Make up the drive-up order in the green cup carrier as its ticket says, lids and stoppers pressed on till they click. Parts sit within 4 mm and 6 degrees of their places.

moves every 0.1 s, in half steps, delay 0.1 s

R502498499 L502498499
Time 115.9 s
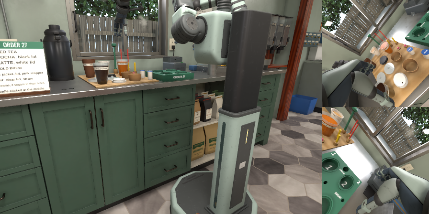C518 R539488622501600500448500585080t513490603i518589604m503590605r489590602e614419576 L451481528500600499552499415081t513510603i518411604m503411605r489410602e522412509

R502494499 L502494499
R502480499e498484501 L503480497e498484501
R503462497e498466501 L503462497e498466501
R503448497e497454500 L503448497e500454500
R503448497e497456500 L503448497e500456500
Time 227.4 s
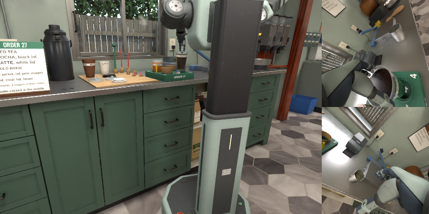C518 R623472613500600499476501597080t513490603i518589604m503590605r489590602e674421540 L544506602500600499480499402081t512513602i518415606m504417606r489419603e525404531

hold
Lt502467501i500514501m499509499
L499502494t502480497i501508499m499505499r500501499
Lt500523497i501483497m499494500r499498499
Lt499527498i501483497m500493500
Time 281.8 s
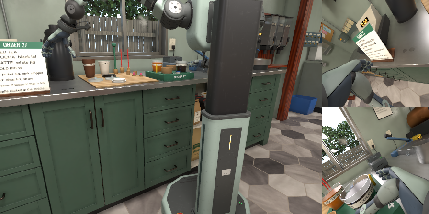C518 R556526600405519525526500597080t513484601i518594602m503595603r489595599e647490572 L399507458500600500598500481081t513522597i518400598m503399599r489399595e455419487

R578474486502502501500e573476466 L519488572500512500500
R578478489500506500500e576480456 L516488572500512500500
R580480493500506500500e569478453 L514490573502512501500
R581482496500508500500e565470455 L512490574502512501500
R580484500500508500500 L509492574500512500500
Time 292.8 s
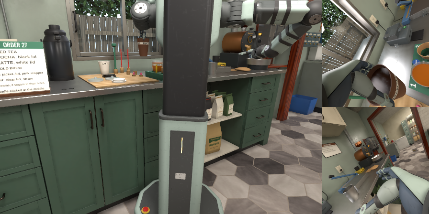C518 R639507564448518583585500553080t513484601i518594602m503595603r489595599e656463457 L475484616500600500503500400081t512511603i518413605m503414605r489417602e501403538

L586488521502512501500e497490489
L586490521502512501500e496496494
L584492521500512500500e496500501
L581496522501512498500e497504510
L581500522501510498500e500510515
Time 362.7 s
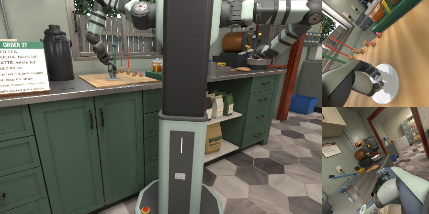C518 R638507564448518583585500553080t513484601i518594602m503595603r489595599e656463457 L423544568500600500463499407012t513471602i519446604m505447604r492466552e426433538

Lt501493499m500504499r500500498
Lt501491498i499506499m500504499r500500498
Lm500504499r500500498
Lt501490497i499506499m500505499r500499498
Li499507498
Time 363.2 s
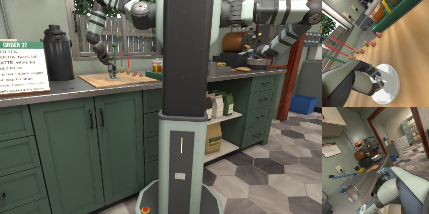C518 R638507564448518583585500553080t513484601i518594602m503595603r489595599e656463457 L422544568500600500463499407011t513472603i519448605m505448604r492466549e426433538

Lt501489497m500505498
hold
L501496498r500499499
L501482498
L501466498503500499500
L501462498
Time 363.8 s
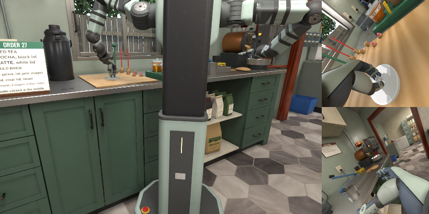C518 R638507564448518583585500553080t513484601i518594602m503595603r489595599e656463457 L422542568500600500463500407011t513472604i520448605m505449604r492464547e427432538

L501468496
hold
L501494498
hold
hold
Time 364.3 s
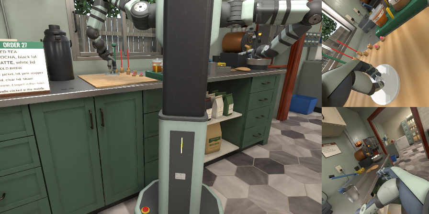C518 R638507564448518583585500553080t513484601i518594602m503595603r489595599e656463457 L423537568500600501463501407011t513472604i520448605m505449604r492464547e429427537

L509480505
L523460514
L548446528
L571444542500502500500
L585448548
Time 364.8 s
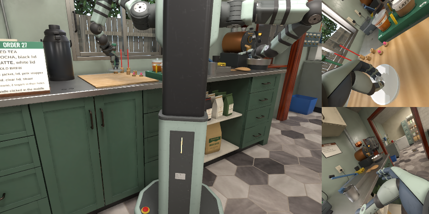C518 R638507564448518583585500553080t513484601i518594602m503595603r489595599e656463457 L429529572500600501463501407011t513472604i520448605m505449604r492464547e435421539

L591452550499502497500
L592458546499502497500
L595460545501502498500
L598462542501502498500
L600464541501504498500
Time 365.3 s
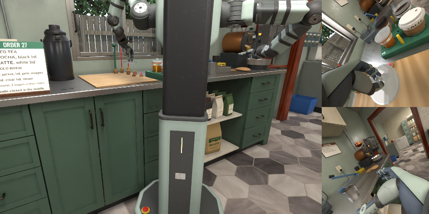C518 R638507564448518583585500553080t513484601i518594602m503595603r489595599e656463457 L454517585501600500461500408011t513472604i520448605m505449604r492464547e455409543

L602468537
L602470535501502498500
L603472531501502498500
L606472530501502498500
L607474526501502498500
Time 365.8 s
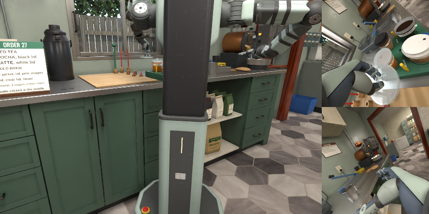C518 R639507564448518583585500553080t513484601i518594602m503595603r489595599e656463457 L481510595502600500459500409011t513472604i520448605m505449604r492464547e477403543

L608478524501502498500e591498485
L607480520501502498500e588502482
L608482516501504498500e566500479
L608484512e531496481
L608486510499502496500e510496489
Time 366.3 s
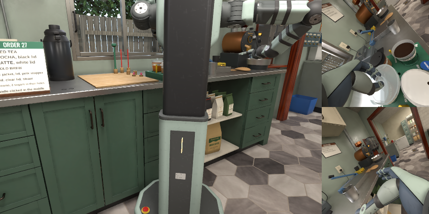C518 R639507564448518583585500553080t513484601i518594602m503595603r489595599e656463457 L510505601503600500457501410011t513472604i520448605m505449604r492464547e499402538

L608490505e503500499
L604496504501502498500e501506509
L592504500e508514515
L574512499501502498500e513518519
L547518496e510518522
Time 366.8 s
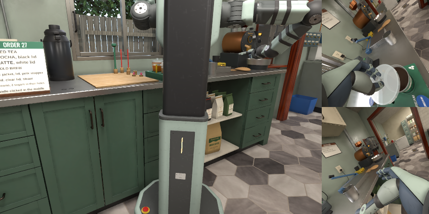C518 R639507564448518583585500553080t513484601i518594602m503595603r489595599e656463457 L537504602504600499456501410011t513472604i520448605m505449604r492464547e501403538

L524520497e504516520
L507514498e500512513
hold
hold
hold
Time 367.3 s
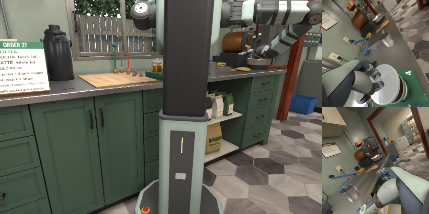C518 R638507564448518583585500553080t513484601i518594602m503595603r489595599e656463457 L542508602505600499455501411011t513472604i520448605m505449604r492464547e502406542

hold
hold
L494498498
hold
hold
Lt502489496i499508497
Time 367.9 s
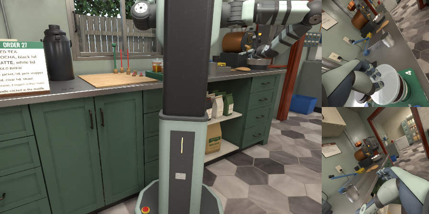C518 R639507564448518583585500553080t513484601i518594602m503595603r489595599e656463457 L541508602505600499455501411011t513472604i520448605m505449604r492464547e502406542

hold
hold
hold
hold
hold
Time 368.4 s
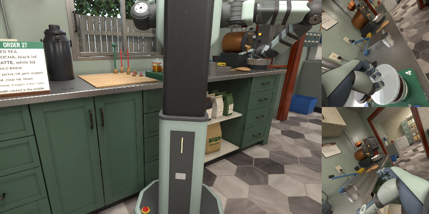C518 R639507564448518583585500553080t513484601i518594602m503595603r489595599e656463457 L541508602505600499455501411010t514472604i520449605m505449604r492464547e502406542

L496516499499500502500
L496534499
L496538499499500502500
L499532497
L499522497
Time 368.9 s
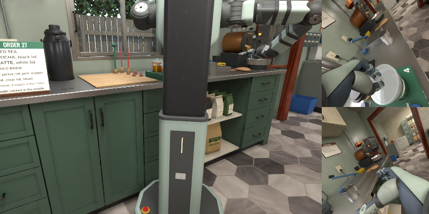C518 R639507564448518583585500553080t513484601i518594602m503595603r489595599e656463457 L541514602504600499455500411010t514472603i520449605m505449604r492464547e503409544

L497516497e494512517
L497514497e488512519
L497516497e488514519
L496516499
L497518497
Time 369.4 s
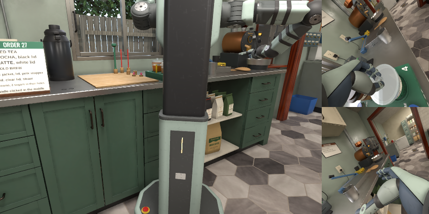C518 R639507564448518583585500553080t513484601i518594602m503595603r489595599e656463457 L541518602504600499455501411010t514472603i520449605m505449604r492464547e502412548

L497526497
L497530497
Lt500489497i499506498
L496532499
hold
hold
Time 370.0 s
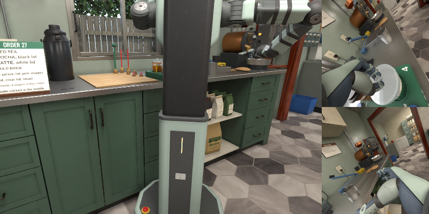C518 R638507563448518583585500553080t513484601i518594602m503595603r489595599e656463457 L541518602505600500455502411010t514472603i520449605m505449604r492464547e502413550

L496516499499500502500t500495499i499503500m500503500
L496504499500500500500t500499500i500501500m500501500
L496500499t500501500i500499500m500499500
Lt500501500
Lt500501500i500498500m500498500
Lm500498500
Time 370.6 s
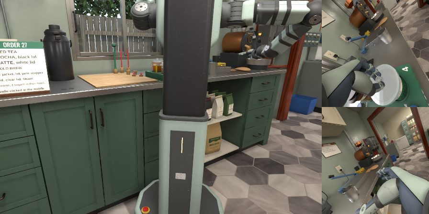C518 R639507565448518583585500553080t513484601i518594602m503595603r489595599e656463457 L541518602505600499455501411013t514473603i520448605m505448604r492464547e501412549

Lt499504500i500496500m500496500
hold
Lt499505500
L497494497i500499500
L497476497
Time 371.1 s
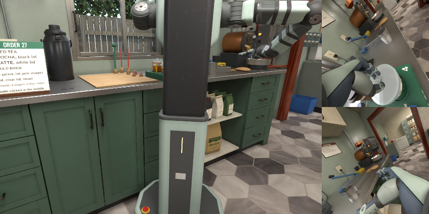C518 R639507564448518583585500553080t513484601i518594602m503595603r489595599e656463457 L541518602505600500455502410018t514475603i520444605m505444604r492464547e501412549

L495460496m500499500r500501502
L488458492t500501501i500499500m500498501r500501504
L471464484r500501504
L443474473i500498500r500501505
L419482465499500502500t500501501r500501504
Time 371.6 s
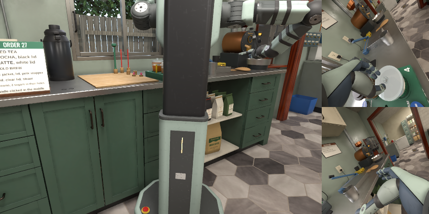C518 R639507564448518583585500553080t513484601i518594602m503595603r489595599e656463457 L539510600504600500455502411024t513479604i520443605m505443605r492465550e498407544

L403490462m500499500r500501504
L397496467501500503500
L395502473
L394508483499500502500
L394514491499500502500
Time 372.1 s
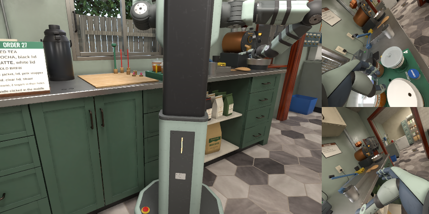C518 R638507564448518583585500553080t513484601i518594602m503595603r489595599e656463457 L515508593503600500455502410026t513480605i520441605m505441605r492467555e481401539

L393520499
L394524508499500502500
L396530515499500504500
L400538523
L410548526501500503500
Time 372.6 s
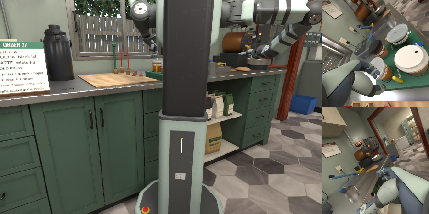C518 R638507564448518583585500553080t513484601i518594602m503595603r489595599e656463457 L488513594501600500455500411026t513480605i520441605m505441605r492467555e459405540

L422558527
L435564525
L454564519499500502500
L474554510
L489540503
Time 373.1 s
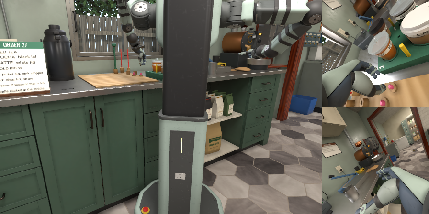C518 R638507564448518583585500553080t513484601i518594602m503595603r489595599e656463457 L469528600500600500455500411026t513480605i520441605m505441605r492467555e447419547

L496526499
hold
L501502498
hold
hold
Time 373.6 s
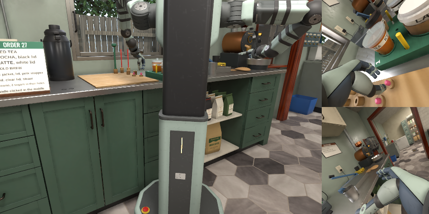C518 R638507564448518583585500553080t513484601i518594602m503595603r489595599e656463457 L468535601500600500455500411026t513480605i520441605m505441605r492467555e446424551

hold
hold
hold
L501498498
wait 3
L499500497
hold
hold
L499520497
L497538497501500498500
L497542497
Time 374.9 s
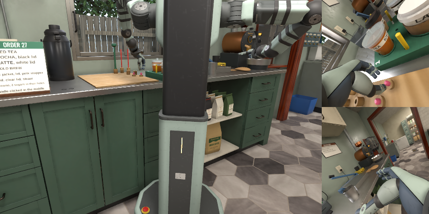C518 R638507564448518583585500553080t513484601i518594602m503595603r489595599e656463457 L468536601500600500455500411026t513480605i520441605m505441605r492467555e446425551

L496532499
L499518497
L499506497
hold
hold
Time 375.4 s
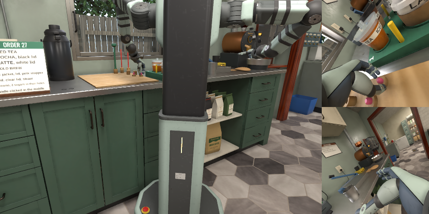C518 R638507564448518583585500553080t513484601i518594602m503595603r489595599e656463457 L468543601500600500455500411026t513480605i520441605m505441605r492467555e445431554

Lt500497500m500501501
L500498500t500494500i500503501m500505501
Lm500505500
Lt500495499i500504500m500506499
Lt500495500i500506500m500506500
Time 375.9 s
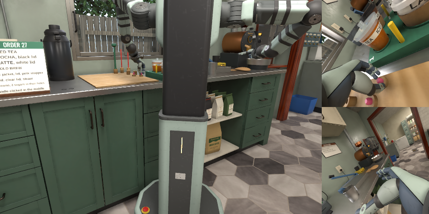C518 R638507564448518583585500553080t513484601i518594602m503595603r489595599e656463457 L468543601500600500455500411019t513476605i520443606m505445606r492467555e445431554

Li500506500m500505500
Lt499497500i500505500m500505500
Lt499501500i500506500m500502500
Li500506500
Li500506499
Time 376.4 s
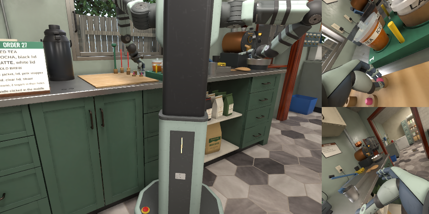C518 R638507564448518583585500553080t513484601i518594602m503595603r489595599e656463457 L468543601500600500455500411009t513473605i520451606m505450606r492467555e445431554

Lt500497499i500504499m500502499
L499500497501500503500t501491498i499502499m500504498r500500499
Lt502487496i499502498m500506497r500500498
L499498496i499503499r500500497
Lt501491497m499505498
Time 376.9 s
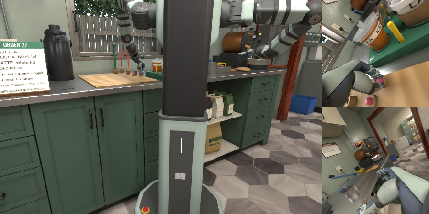C518 R638507564448518583585500553080t513484601i518594602m503595603r489595599e656463457 L468543601499600501455500411007t513472605i520454605m506452605r492466554e446431555

Lt500492498i499504499r500500498
Lr500500498
L498496499m500505498r500500498
L499480497
L499458497r500500498
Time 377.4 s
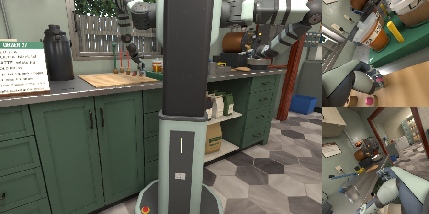C518 R638507564448518583585500553080t513484601i518594602m503595603r489595599e656463457 L468543601499600500455500411006t513472604i520454606m505452605r492466551e446431554

L503430499
L510410501
L522402505r500499499
L534402511e530436459
L551410518
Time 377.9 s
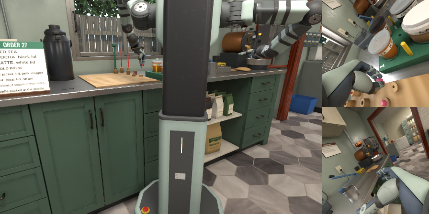C518 R638507564448518583585500553080t513484601i518594602m503595603r489595599e656463457 L470525601499600501455500411006t513472605i520454605m505452605r492466549e449416546

L564420525
L577436529r500499499
L586448532499500497500
L592462534
L594474534
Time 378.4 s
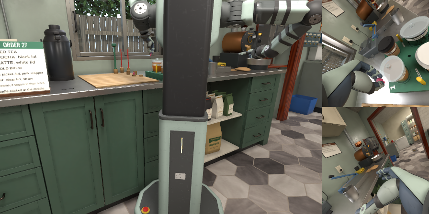C518 R639507564448518583585500553080t513484601i518594602m503595603r489595599e656463457 L488506608499600500455500411006t513472605i520454605m505452605r492465548e462405541

L596484535
L597494538
L593504536
L588510533
L575514528
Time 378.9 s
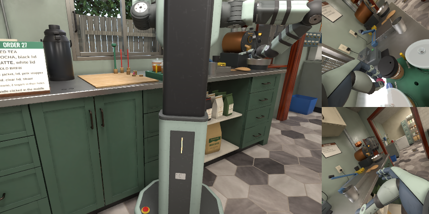C518 R639507564448518583585500553080t513484601i518594602m503595603r489595599e656463457 L513503618500600499455499411006t513472605i520454605m505452605r492465548e480407548

L560518522
L537520514
L521518507t499492497
L508510502
hold
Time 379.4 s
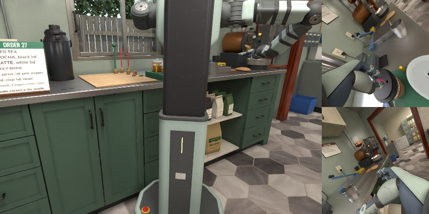C518 R639507564448518583585500553080t513484601i518594602m503595603r489595599e656463457 L528508624500600499455499411006t513472604i520454605m505452605r492465548e490414553

hold
hold
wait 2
L494498498
hold
hold
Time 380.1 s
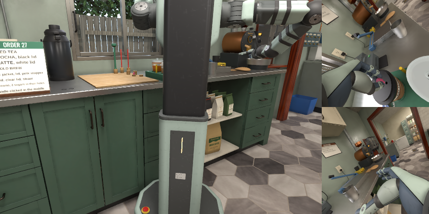C518 R639507564448518583585500553080t513484601i518594602m503595603r489595599e656463457 L528508624500600500455500411006t513472604i520454605m505452605r492465548e490414553

hold
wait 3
L499508497
L501516496
L501518498
L498512499
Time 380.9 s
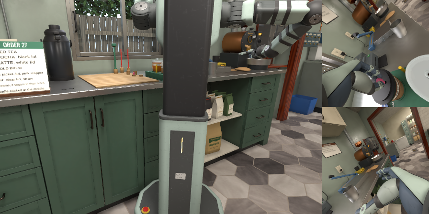C518 R639507564448518583585500553080t513484601i518594602m503595603r489595599e656463457 L528510624500600500455500411006t513472604i520454605m505452605r492465548e491415554

L496506499
hold
hold
L499502496503500499500
L499506496504500499500
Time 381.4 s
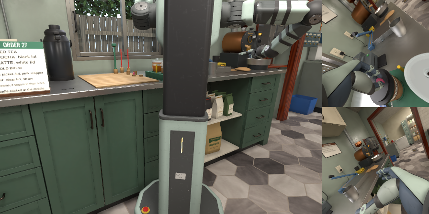C518 R639507564448518583585500553080t513484601i518594602m503595603r489595599e656463457 L528512624500600500455500411006t513472604i520454605m505452605r492465548e491416555

L499508496506500500500
L497506495
hold
L497500497502500501500
hold
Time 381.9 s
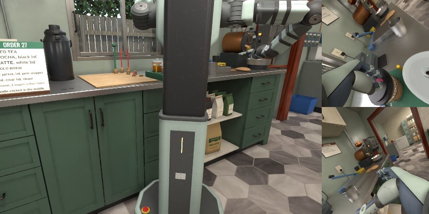C518 R639507564448518583585500553080t513484601i518594602m503595603r489595599e656463457 L528513623500600503455503411006t512472604i520454605m505452606r492465548e491416555

hold
L499498497t500494499i499503499m500504498
Lt500498500i500501500m500501500
Lt500501500i500499500m500499500
hold
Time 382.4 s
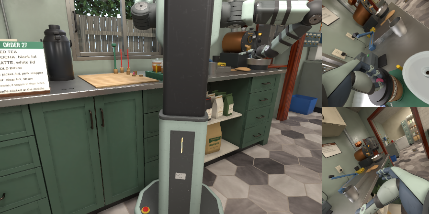C518 R639507564448518583585500553080t513484601i518594602m503595603r489595599e656463457 L528513623500600504455503411008t512473605i520454606m505451606r492465548e492416555

Li500499500m500499500
Lt500501500i500499500
Lt500503500i500496500m500497500
Lt500506500i500492500m500492499r500501502
Li500491500r500501504
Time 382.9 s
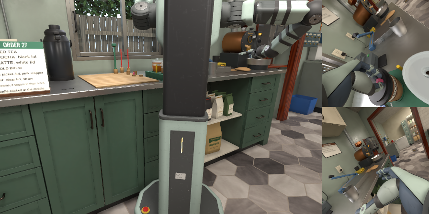C518 R639507564448518583585500553080t513484601i518594602m503595603r489595599e656463457 L528513623500600504455503411013t512475604i520451606m505448606r492465548e492416555

Lm500496500r500501505
Lt501500500r500501505
Lm500501500r500501504
Lr500500503
hold
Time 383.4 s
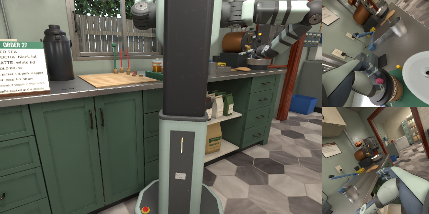C518 R639507564448518583585500553080t513484601i518594602m503595603r489595599e656463457 L528513623500600504455503411022t513478604i520443606m505443605r492466555e492416555

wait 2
L496496499
L496484499
L497472497
L492474491498500499500
L483482486496500499500
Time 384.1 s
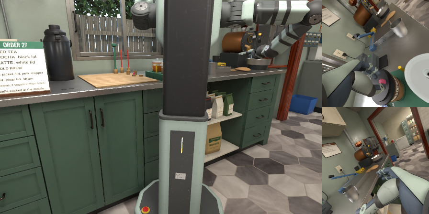C518 R639507564448518583585500553080t513484601i518594602m503595603r489595599e656463457 L528510623500600504455503411022t513478604i520443606m505443605r492466555e491415554

L479492487494500498500
L479498487494502500500
hold
L493500496
hold
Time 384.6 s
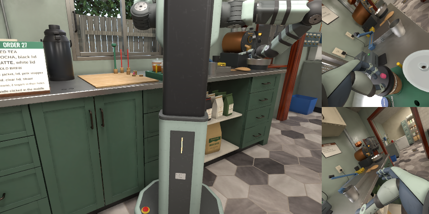C518 R638507564448518583585500553080t513484601i518594602m503595603r489595599e656463457 L525509621500600500454500411022t513478604i520443606m505443605r492466555e488412552

hold
L498506499501498498500
L496514499
L496518499
L497518497
